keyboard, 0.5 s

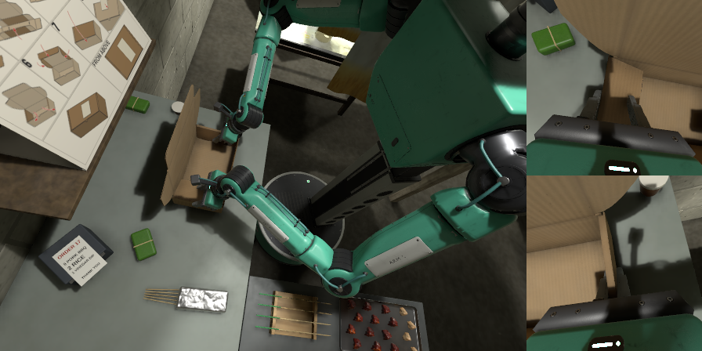R 7 849 544, -48 87 7, 14 0 99, 9. L -33 796 280, -50 86 7, 14 0 99, 49. Base. Camera 876, 20 88 42, 97 -23 0

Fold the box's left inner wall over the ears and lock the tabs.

R> x9 L> a4 f37 s3 x9
